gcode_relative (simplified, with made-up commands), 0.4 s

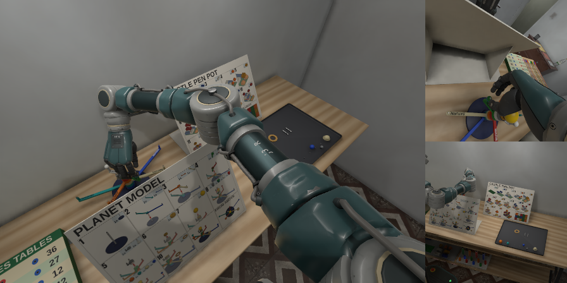R 540 51 159, -1 0 -100, -93 37 0, 16, tips 15 31 124, 24 62 125, 6 62 125, -10 40 66, -22 39 59. Base. Head -24 50. Camera 125 -33 707, 59 -26 -77, -41 -91 0

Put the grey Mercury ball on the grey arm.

G91 G1 X5.3 Y-21.6 Z26.9 A-0.4 B0.3 C-8.4 S15.9
